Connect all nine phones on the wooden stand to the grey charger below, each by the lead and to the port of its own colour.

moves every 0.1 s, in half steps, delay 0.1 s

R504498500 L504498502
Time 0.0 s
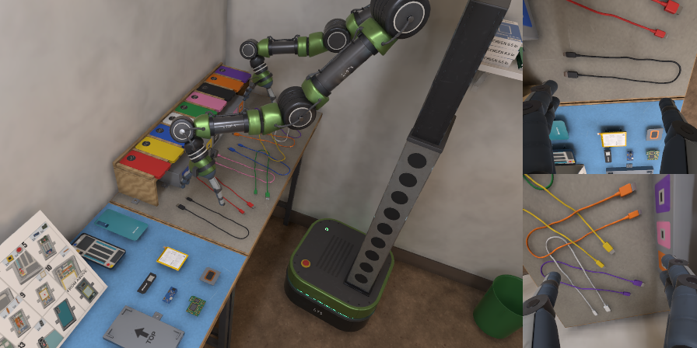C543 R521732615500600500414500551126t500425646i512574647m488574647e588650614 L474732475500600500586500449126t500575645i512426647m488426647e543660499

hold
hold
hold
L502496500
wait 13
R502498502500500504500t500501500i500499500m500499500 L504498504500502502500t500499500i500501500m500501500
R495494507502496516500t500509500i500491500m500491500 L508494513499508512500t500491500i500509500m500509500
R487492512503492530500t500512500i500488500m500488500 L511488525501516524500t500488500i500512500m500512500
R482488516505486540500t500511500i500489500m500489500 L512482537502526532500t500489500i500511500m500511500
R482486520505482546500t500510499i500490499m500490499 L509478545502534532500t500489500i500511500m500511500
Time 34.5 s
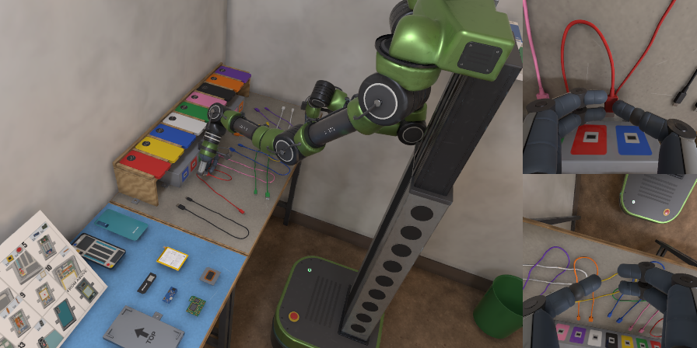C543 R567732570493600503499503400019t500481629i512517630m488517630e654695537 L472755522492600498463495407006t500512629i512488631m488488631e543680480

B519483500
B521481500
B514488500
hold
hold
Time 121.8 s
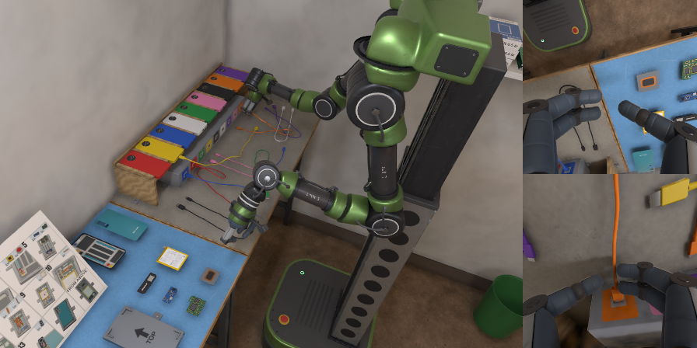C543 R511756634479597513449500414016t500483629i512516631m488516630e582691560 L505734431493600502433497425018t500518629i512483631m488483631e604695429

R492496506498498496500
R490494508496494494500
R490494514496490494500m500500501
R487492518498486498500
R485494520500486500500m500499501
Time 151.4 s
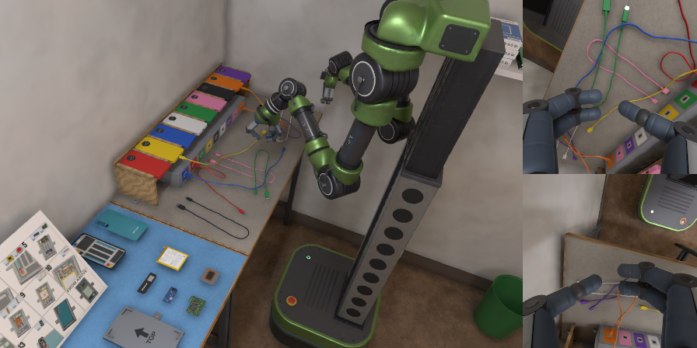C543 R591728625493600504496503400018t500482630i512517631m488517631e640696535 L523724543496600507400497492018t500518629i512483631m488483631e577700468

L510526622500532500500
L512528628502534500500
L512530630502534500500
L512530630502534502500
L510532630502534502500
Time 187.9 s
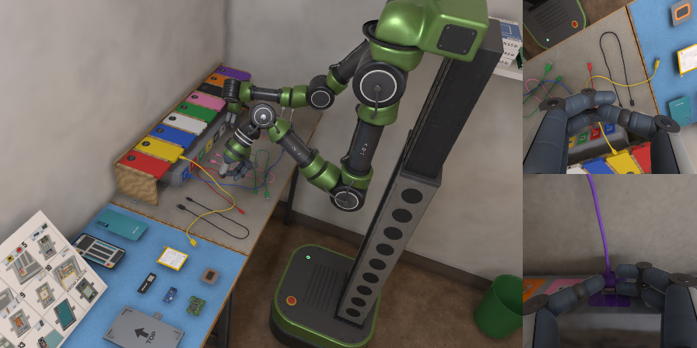C543 R494755605490599510469506405013t500485628i512515630m488515630e579688568 L498711472493600503421496438000t500496621i512498631m488498631e586700456

R526500491505484524500m500501500
hold
Rt500499501i500501500
Rt500498501
hold
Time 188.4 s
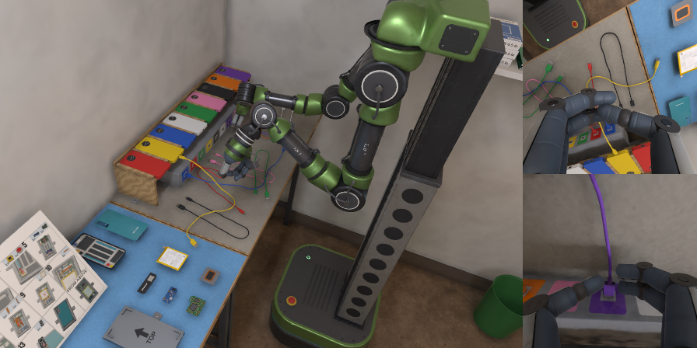C543 R497755604479597511475505403014t500484629i512516630m488516631e589693566 L498711472493600503421496438000t500496621i512498631m488498631e586700456

hold
hold
hold
hold
hold
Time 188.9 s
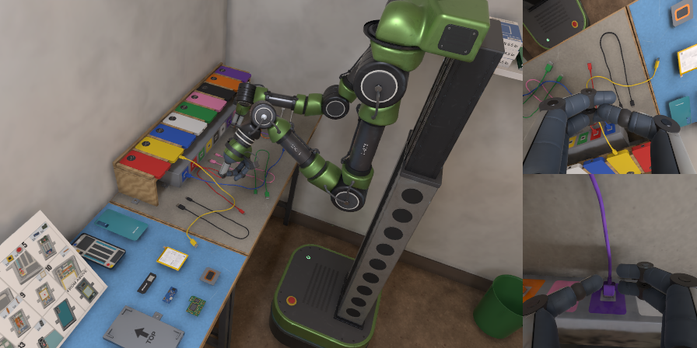C543 R497755604479597511475505403015t500483629i512516630m488516631e589693566 L498711472493600503421496438000t500496621i512498631m488498631e586700456

hold
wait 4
R498496494496498494500
R494496488494498490500
R492494488496498490500
R494496492
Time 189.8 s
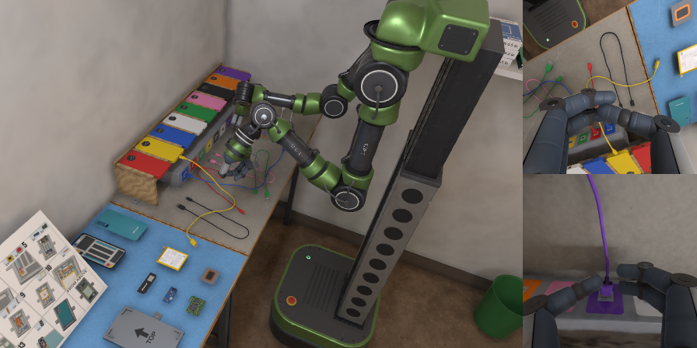C543 R496755603483598509476504403015t500483629i512516630m488516631e586692566 L498711472493600503421496438000t500496621i512498631m488498631e586700456

R496498498
R494498500
R492498502500500504500
R490500502502500506500
R486500502502500506500
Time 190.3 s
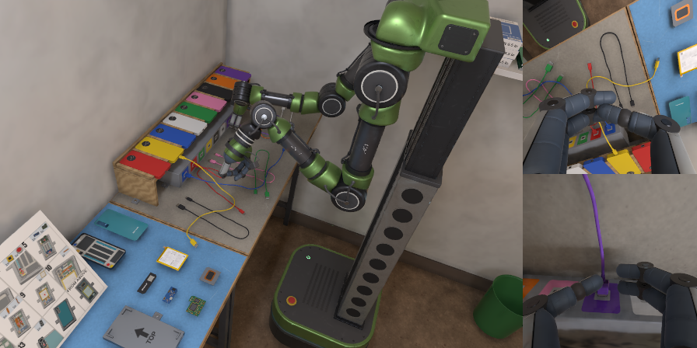C543 R496755603483598509476505403015t500483629i512516630m488516631e585692566 L498711472493600503421496438000t500496621i512498631m488498631e586700456

R484500501t500499501
R480498501
R480496501500500502500
R480496501
R478496501t500500501
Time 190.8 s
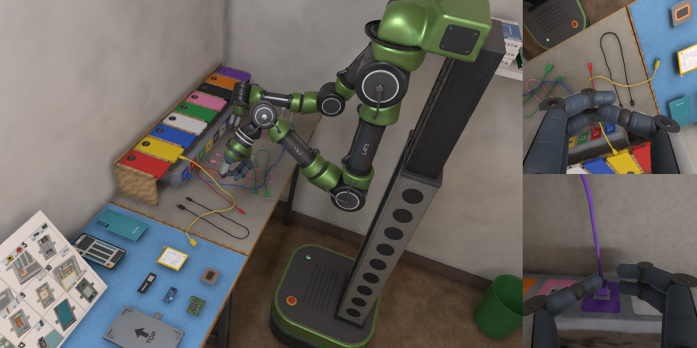C543 R494755603482598509475505403016t500483629i512516630m488516631e584691566 L499711472493600503421496438000t500496621i512498631m488498631e586700456

R478496503
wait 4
Rt500499502
hold
hold
hold
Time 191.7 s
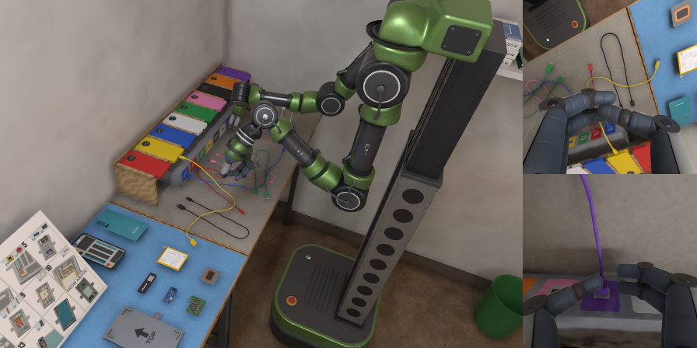C543 R494755603483598510474505404016t500483629i512516630m488516631e583691566 L499711472493600503421496438000t500496621i512498631m488498631e586700456

hold
hold
hold
hold
Rt500498502
hold
hold
hold
hold
R478498503t500498503
hold
hold
hold
hold
hold
hold
Rt500498502
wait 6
Rt500498501
hold
hold
R478498503
R482498503 L502504496500498500500t500510508i500497500m500497500
R496498504 L517514481500494500500t500514508i500493500m500494500
R508492502t500494502i500504500m500504500 L533528463500490500500t500519508i500488500m500488500
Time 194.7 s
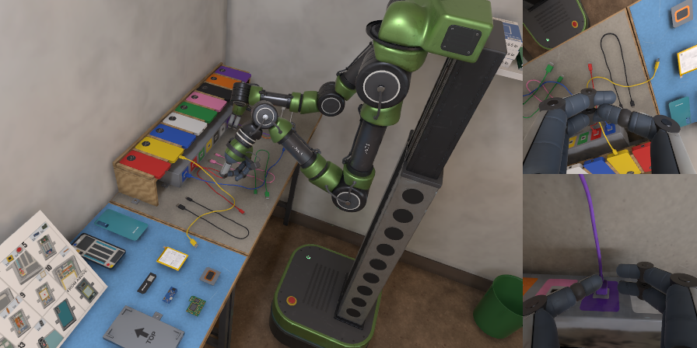C543 R494755603482598510474505403016t500483629i512516630m488516631e584691566 L500711471492600503422496438000t500496622i512497631m488497631e587700456

R514476500 L552542442500484500500t500518507i500486500m500486500
R526456495t500493502 L566554430500480500500t500517505i500489500m500488500
R551440484 L572566428500480500500
R569426476t500500499 L566576438500482500500i500497500
R561402478t500502498 L550584456500488500500
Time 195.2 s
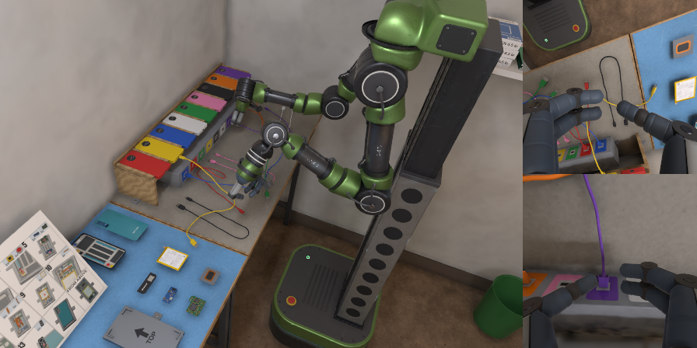C543 R502745600481598509476505403026t500477631i512520631m488520631e592695565 L512725458493600502431497428018t500518629i512483631m488483631e607697452

R544388493500502500500t500507498i500496500m500496500 L531578473500492500500
R533388525498510498500t500506499 L514554486
R536404559496518496500t500503500i500499500m500499500
R545428590496526494500t500506497i500495498m500495498
R555452608496532492500t500501499i500499499m500499499
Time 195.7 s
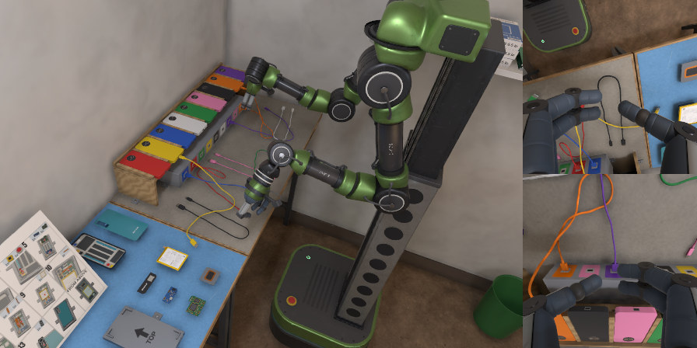C543 R509726607483598509468503405016t500483629i512517630m488516630e594695567 L514734455493600502433497426018t500518629i512483631m488483631e614695452

R560472618496534492500t500506497i500495498m500495498
R562484622494536492500t500499502i500500501m500501501
R564494624494536492500m500501501
R562502624496536492500
R562508624496536490500
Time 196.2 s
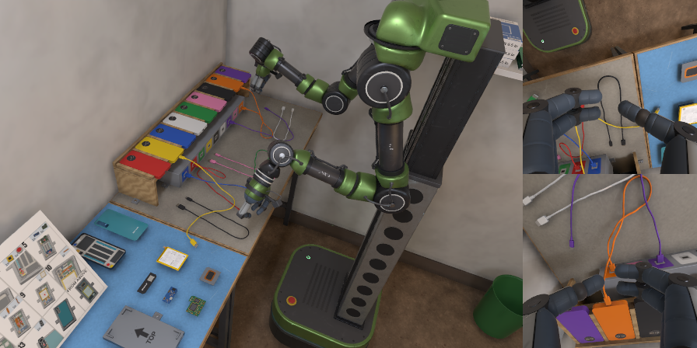C543 R521723632491599509446502416013t500484629i512514630m488515630e591693576 L515733455493600502433497426018t500518629i512483631m488483631e614694452

R558522616496534492500
R549548598496528494500
R536578571498520496500
R523608539500512496500
R511622516
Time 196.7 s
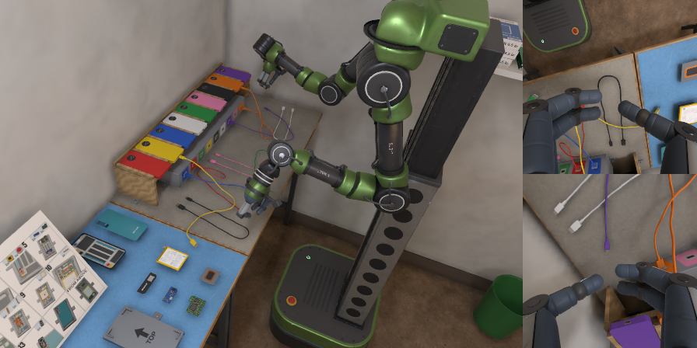C543 R531735651497600507431503427014t500484630i512515630m488515630e590690584 L515733455493600502433497426018t500518629i512483631m488483631e614694452

R504624502
R502614498
R502594498
R502570498
R502540498500500502500
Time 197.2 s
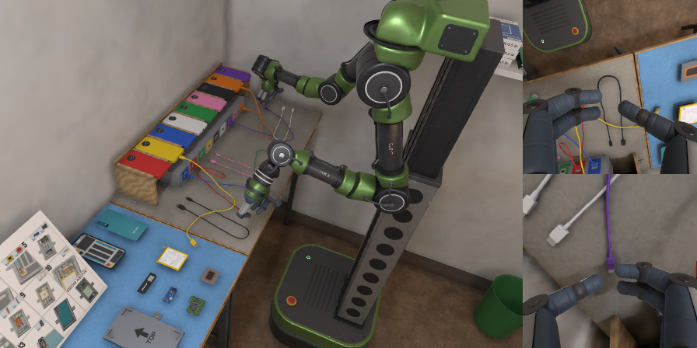C543 R531757651498600507431504428014t500484630i512515630m488515630e590690584 L515733455493600502433497426018t500518629i512483631m488483631e614694452

hold
hold
hold
hold
R502506498500502500500
R502516498500504500500
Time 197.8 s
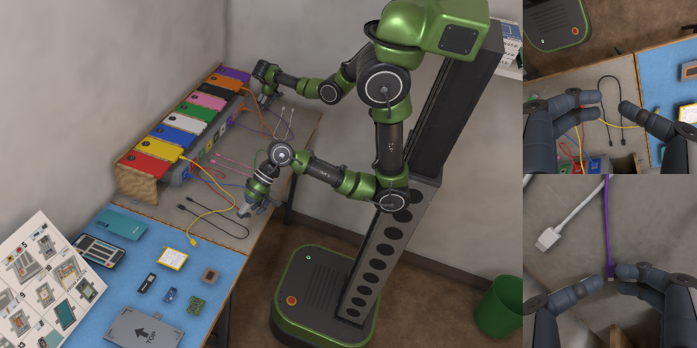C543 R531759651497600507431503428014t500484630i512515630m488515630e589690585 L515733455493600502433497426018t500518629i512483631m488483631e614694452

R502520498
R502518498500504500500
R502512498
hold
hold
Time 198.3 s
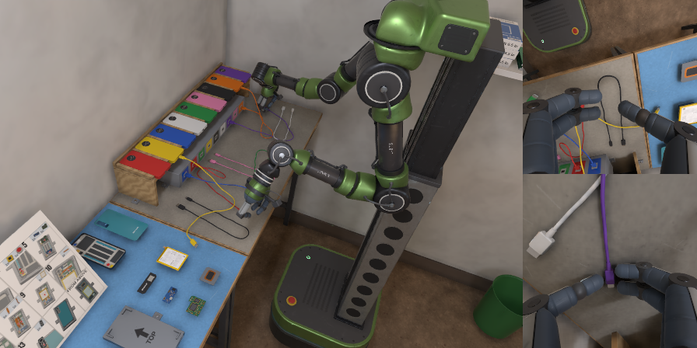C543 R531763651498600507429503430014t500484630i512515630m488515630e588690585 L515733455493600502433497426018t500518629i512483631m488483631e614694452

Rt500504500i500496500m500496500
Rt500505500i500495500
Rt500505500m500495500
Rt500505500i500495500m500495500
Rt500501499i500499500m500500501
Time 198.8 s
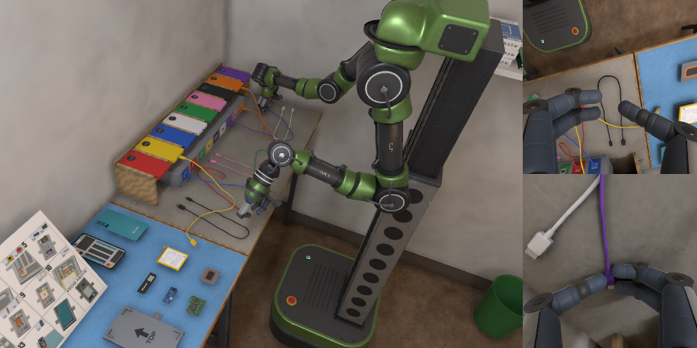C543 R531763651498600507429503430006t500488630i512511631m488511631e588689585 L515733455493600502433497426018t500518629i512483631m488483631e614694452

Rt500504497i500497498m500498498
Rt500505497i500496498m500497498
hold
Rm500497499
Rt500504498i500496498
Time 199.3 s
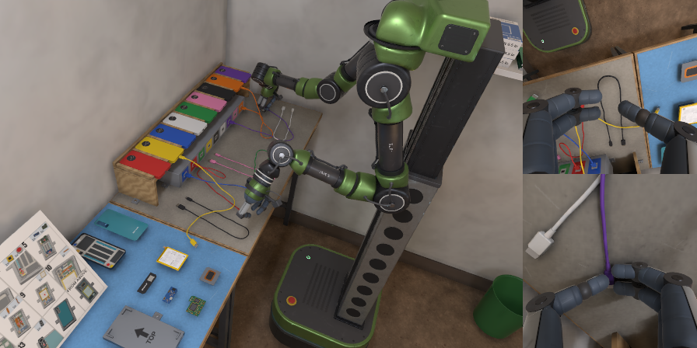C543 R531763651498600507429503430003t500490629i512510631m488511630e588689585 L515733455493600502433497426018t500518629i512483631m488483631e614694452

Ri500495498m500496499
hold
Rt500505497i500494497m500495498
hold
Rt500507496m500495497
hold
Rt500508496i500493496m500494497
hold
Rt500509495i500492496
Rt500509494i500492495m500493496
hold
Rt500510494i500491495m500492496
hold
R502498498500498500500t500511493i500490494m500491495
R504484498500496500500
R504464500500490500500t500512492i500489494
R504438502500478500500m500490494
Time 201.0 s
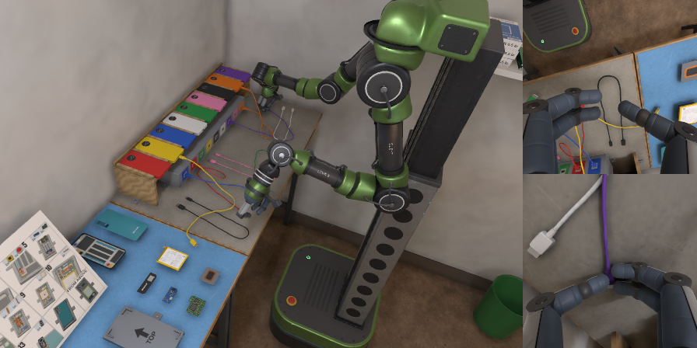C543 R531761651498600507430503428003t500491629i512510631m488510631e589690585 L515733455493600502433497426018t500518629i512483631m488483631e614694452

R504418504500466500500t500513491i500488493
R502400506502458500500
R498388510502454500500t500514490m500489493
R485380516500454500500
R469384521500458500500t500515489i500487492m500488493
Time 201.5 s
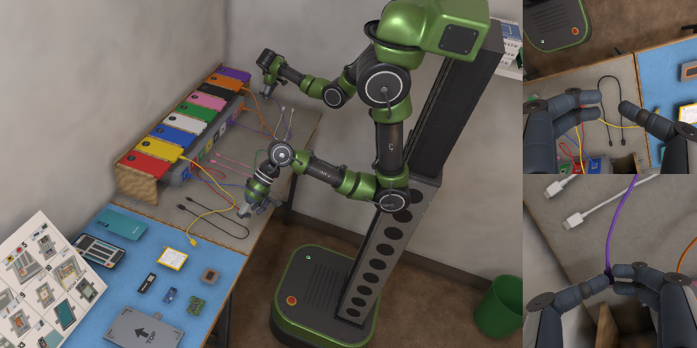C543 R530739653495600506455503411003t500491629i512510631m488510630e594692582 L515733455493600502433497426018t500518629i512483631m488483631e614694452

R443414526500470500500
R425450532500482500500
R421484529t500516488i500486491m500487492
R433500524500496500500
R460504515t500517487i500485491m500486492
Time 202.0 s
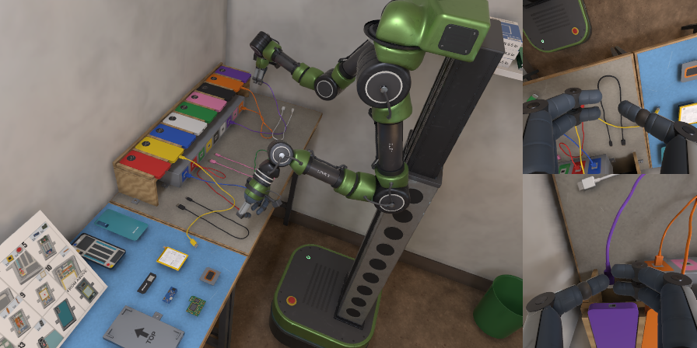C543 R516731659495600505466503406003t500491629i512510631m488510630e584686589 L514733455493600502433497426018t500518629i512483631m488483631e614694452

hold
Rt500518486i500484490m500485491
R500498498
hold
Rt500519485i500483489m500484490
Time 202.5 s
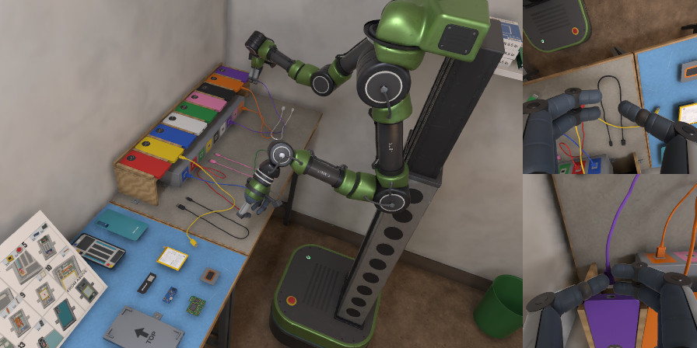C543 R515731660495600506466503406003t500491629i512510631m488510631e582685590 L515733455493600502433497426018t500518629i512483631m488483631e614694452

hold
R500498500
R494498504502504500500
R486496506502508500500
R484496505
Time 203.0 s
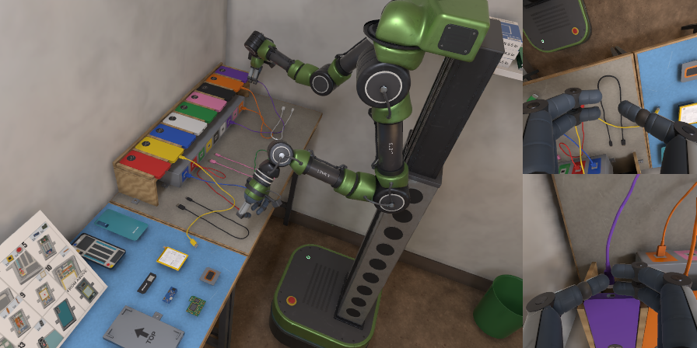C543 R513731660495600506464504407003t500491629i512510631m488510631e580684591 L515733455493600502433497426018t500518629i512483631m488483631e614694452

R486498504
R488498504500502500500
R490498504500498502500
R492498506500484502500
R492498508500474500500
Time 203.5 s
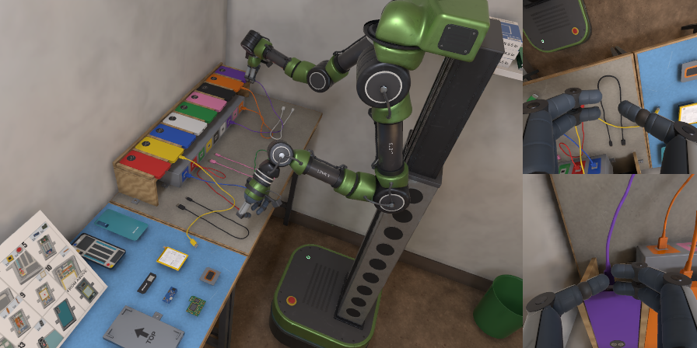C543 R511731661495600506464504407003t500491629i512510631m488510631e578682592 L515733455493600502433497426018t500518629i512483631m488483631e614694452

R492496506500486500500
R490496504500504500500
R492498504502502502500
R492498506502488504500
R494500506504482514500
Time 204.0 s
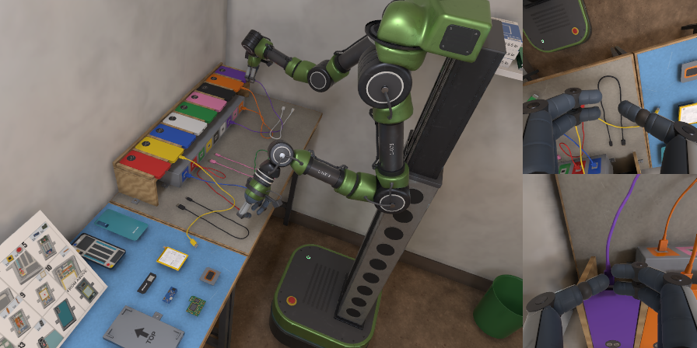C543 R511731662495600506470504405003t500491629i512510631m488510631e579682592 L515733455493600502433497426018t500518629i512483631m488483631e614695452

R496502506507488524500
R496502504507494524500
hold
hold
hold
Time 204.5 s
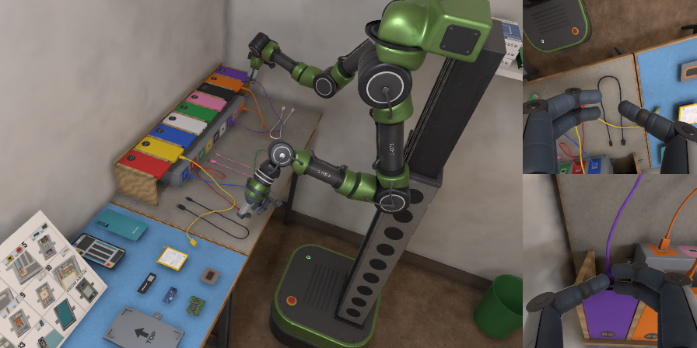C543 R511732662483598509476504403003t500491628i512511631m488511631e584686589 L515733455492600502433497426018t500518629i512483631m488483631e614695452

R492498502500500502500
hold
R494498502t500510493i500491495m500491495
R498498500t500501500i500499500m500499500
R500498500t500498500i500501500m500501500
Rt500497500i500503500m500503500
R506500498500502504500t500495500i500505500m500505500
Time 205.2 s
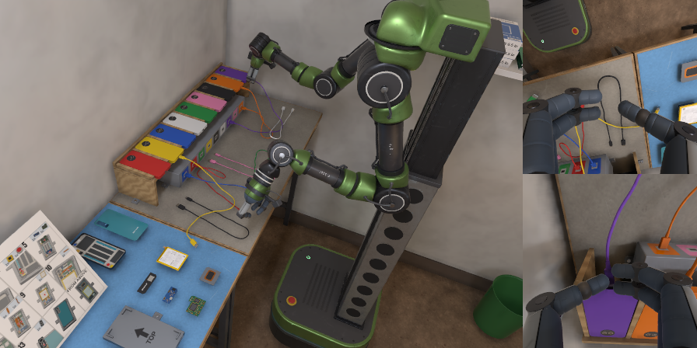C543 R510732662482598508476504403005t500489628i512511631m488511630e585687589 L515733455493600502433497426018t500518629i512483631m488483631e614695452

R514502496500504508500t500495500i500506500m500506500
R524504493502506512500t500496501i500504500m500506501
R530506493502506514500t500497501i500501500m500502500
R530506493501508516500
R530506493501508518500
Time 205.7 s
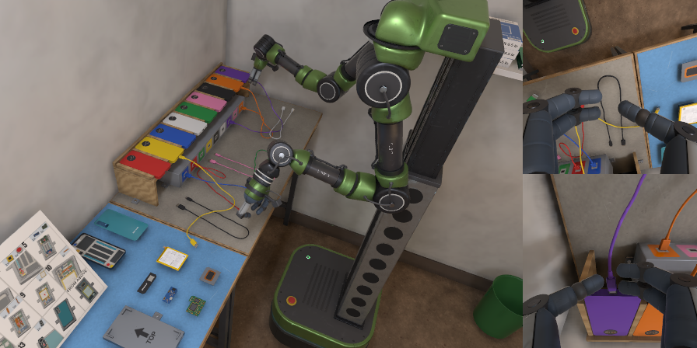C543 R514733661475596510472502404016t500484629i512516631m488517631e591690586 L515733455493600502433497426018t500518629i512483631m488483631e614694452

R526506493502506514500
hold
hold
hold
hold
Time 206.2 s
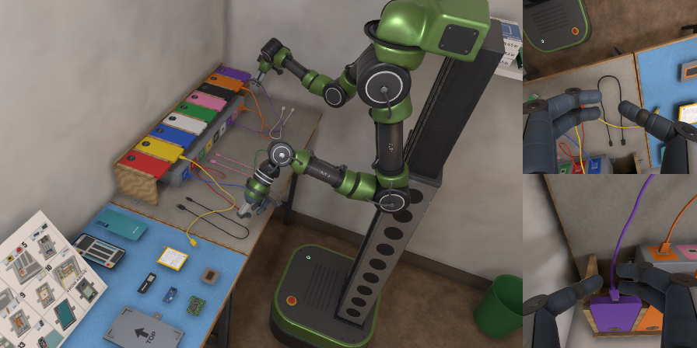C543 R517734661469595511469501405016t500483629i512516631m488517631e595693583 L515733455493600502433497426018t500518629i512483631m488483631e614694452

R498496496502490498500
R494494494506478498500
R490492492508470496500
R488492490510468496500
R490494490508476498500
R492498488
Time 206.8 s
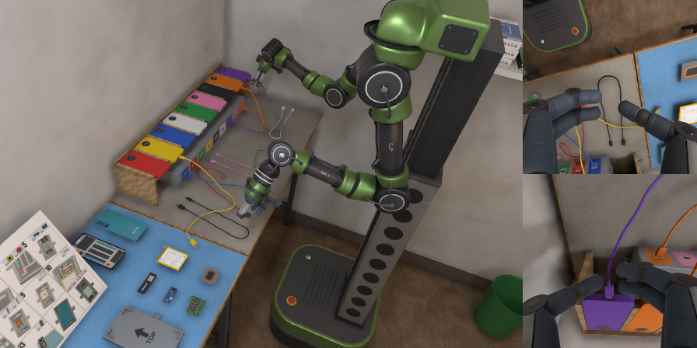C543 R515733660470595510485506401016t500483629i512516631m488517631e596693582 L515733455493600502433497426018t500518629i512483631m488483631e614694452

R494498492
R494498496
R494498500500500500500
R492498500498502498500
R488494500496506488500
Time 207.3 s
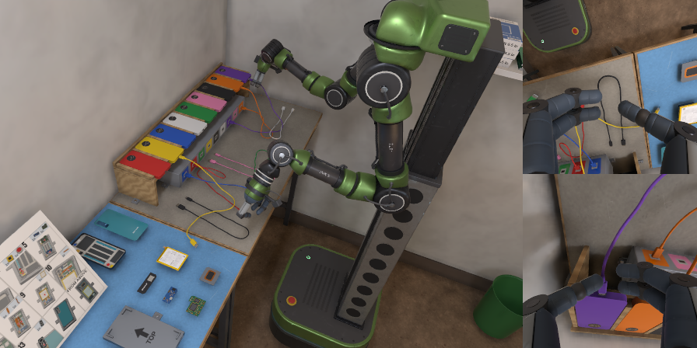C543 R514733659469595510488507401016t500484629i512516631m488517631e596693582 L515733455493600502433497426018t500518629i512483631m488483631e614694452

R484490497493508480500t500499500
R482490495493512480500
R480490493496512488500
R478492491498514496500
R476492493500514500500
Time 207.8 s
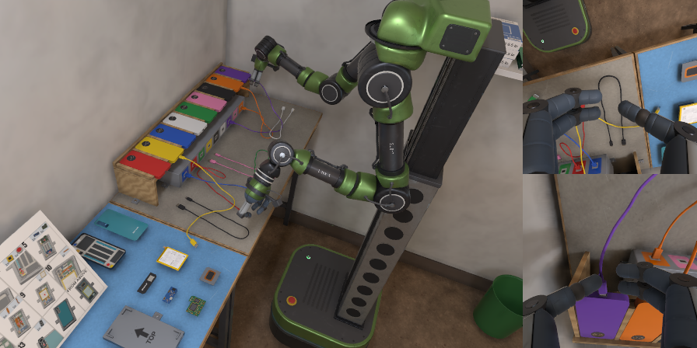C543 R513732658481598509481505402017t500482630i512516631m488517631e589690585 L515733456492600502433496426018t500518629i512483631m488483631e614695452

R474494495
R476496497
Rt500501501
hold
hold
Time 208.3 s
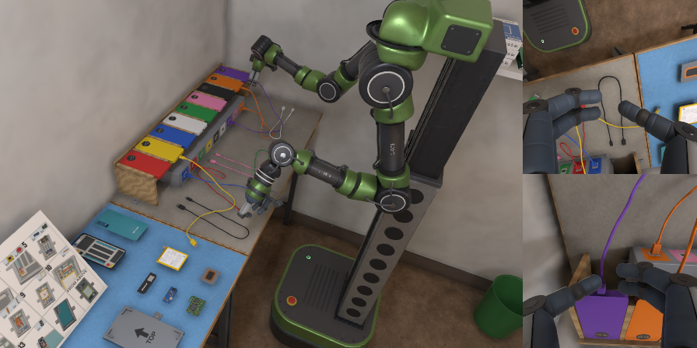C543 R512732658482598510475505403017t500482629i512516631m488517631e587689586 L515733455492600502433496426018t500518629i512483631m488483631e614695452

R492498502
R504494502t500497501i500504500m500503500
R512480500
R520462495t500496500m500503500
R547450484500500500500t500496500
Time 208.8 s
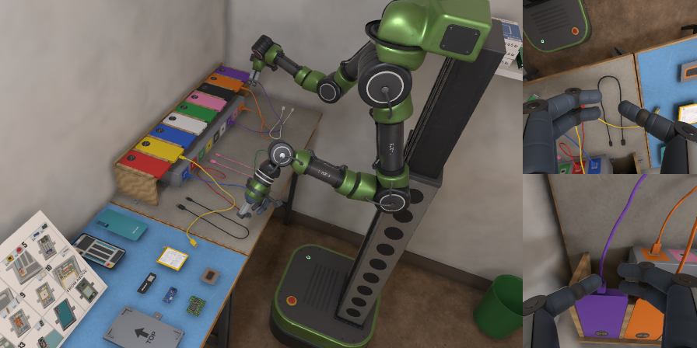C543 R513729657481598510476505403022t500480630i512519631m488519631e589690585 L514734455493600502433497426018t500518629i512483631m488483631e614695452

R577448471t500498500
R605458460500506498500t500500499
R620472452498512496500t500504500i500498500m500498500
R626486448496520494500t500504498i500496498m500497499
R626496448494526492500t500503500i500498499m500498500
